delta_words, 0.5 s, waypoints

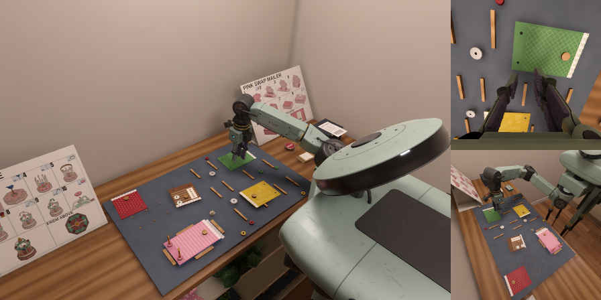R 58 785 1017, -6 100 3, 70 2 72, 30. Base. Camera 1685, 0 60 80, 100 -1 0

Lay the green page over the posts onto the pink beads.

R right 35 down 17 away 84 cw 8 B500500500
